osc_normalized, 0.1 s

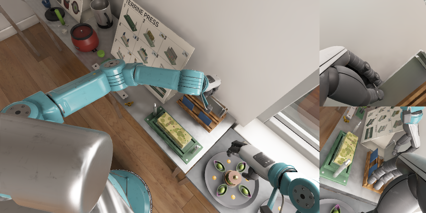R 481 -244 203, 0 0 -100, 35 94 0, 55, tips 15 12 124, 24 81 125, 6 82 125. L 626 -7 159, 9 -1 -100, -100 4 -9, 0, tips 15 -41 124, 24 -55 125, 7 -55 125. Base. Camera 233 -136 788, 31 31 -90, 73 -68 2

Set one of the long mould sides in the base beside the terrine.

[0.000, 0.000, 0.000, 0.000, 0.000, 0.000, -0.15, 0.000, 0.000, 0.000, 0.000, 0.000, 0.000, 0.000, 0.000, 0.000, -0.056, 0.001, 0.047, 0.010, 0.006, -0.181, 1.00, 0.000, 0.000, 0.000, 0.000, 0.000, 0.000, 0.000, 0.000, 0.000, 0.000, 0.000, 0.000]
